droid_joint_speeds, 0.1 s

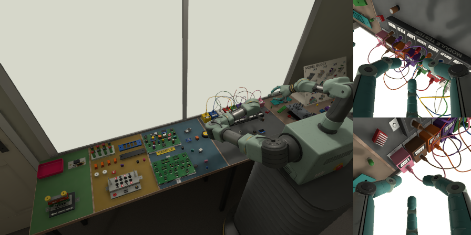R joints 70 64 -78 94 85 -45 14, 632 -352 150, 65 29 -70, 59 39 71, 44, tips 0 -30 147, 26 15 147, -26 15 147. L joints 65 16 -77 106 61 -84 67, 550 -88 142, 53 -44 -72, -50 52 -69, 44, tips 0 30 147, 26 -15 146, -26 -15 146. Torso joints 426. Base. Camera -318 757 1099, 70 -25 -67, -35 -93 -2

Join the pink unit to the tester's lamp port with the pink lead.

[0.04, 0.18, -0.01, 0.55, 0.02, -0.24, 0.30, 0.68, 0.000, 0.000, 0.000, 0.000, 0.000, 0.000, 0.000, 0.000, 0.000, 0.06, 0.48, 0.08, 0.47, 0.32, -0.13, 0.15, 0.68, 0.000, 0.000, 0.000, 0.000, 0.000, 0.000, 0.000, 0.000, 0.000, 0.000, 0.000, 0.000, 0.00]
